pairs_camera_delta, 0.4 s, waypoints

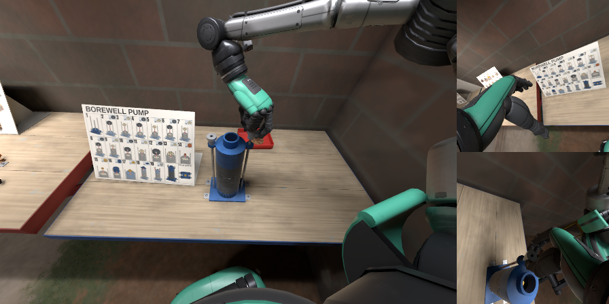R 65 -60 410, -3 70 72, 83 42 -38, 19, tips 15 30 124, 23 63 125, 5 65 125, -10 43 56, -22 41 51. L -364 -76 189, -4 69 72, 34 69 -64, 96, tips 15 12 123, 21 -106 124, 4 -106 125, -13 -107 122, -28 -104 102. Base. Head -20 40. Camera 1308, 4 -69 -72

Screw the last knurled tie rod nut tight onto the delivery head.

R: position x=-2 y=+7 z=+9 rotation rx=+0.9 ry=+1.4 rz=-1.3 grip=-15 thumb thumb_x=+2 thumb_y=+25 thumb_z=-9 index index_x=-2 index_y=-12 index_z=-4 middle middle_x=+0 middle_y=-13 middle_z=-5 ring ring_x=+0 ring_y=+0 ring_z=+0 little little_x=+0 little_y=+0 little_z=+0 | L: position x=+0 y=+0 z=+0 | base forward=+0 left=+0 turn_left=+0.0
